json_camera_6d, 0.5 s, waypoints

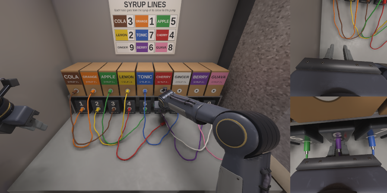R 108 89 741, 0 35 93, 100 0 0, 17. L -386 110 394, 0 55 83, 100 0 0, 30. Base. Head 0 31. Camera 515, 0 -86 -52
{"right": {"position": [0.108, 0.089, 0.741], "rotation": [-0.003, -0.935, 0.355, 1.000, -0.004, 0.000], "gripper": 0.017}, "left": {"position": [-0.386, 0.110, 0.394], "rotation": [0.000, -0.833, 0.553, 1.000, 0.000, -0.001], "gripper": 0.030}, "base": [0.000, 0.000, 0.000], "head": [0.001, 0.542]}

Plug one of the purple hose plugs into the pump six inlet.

{"right": {"position": [0.108, 0.088, 0.743], "rotation": [0.001, -0.936, 0.351, 1.000, 0.002, 0.003], "gripper": 0.000}, "left": {"position": [-0.386, 0.110, 0.395], "rotation": [0.000, -0.832, 0.554, 1.000, 0.000, -0.001], "gripper": 0.030}, "base": [0.000, 0.000, 0.000], "head": [0.000, 0.544]}
